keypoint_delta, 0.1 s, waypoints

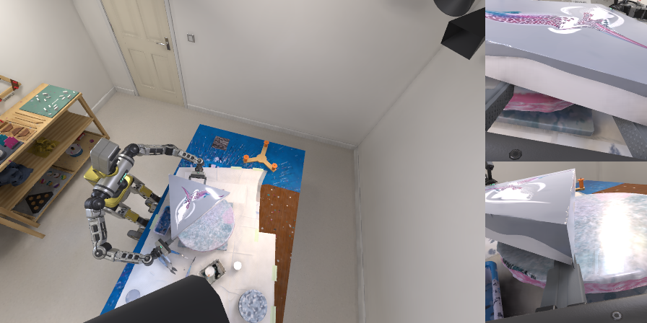R -356 1588 395, 66 16 73, 75 -7 -66, 0. L -253 1587 795, -6 24 -97, -100 5 7, 110. Base. Camera 2489, 6 83 55, 100 -7 0

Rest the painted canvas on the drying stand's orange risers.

R494461520499501500506500494 L490462522500500500500496500 B500500500
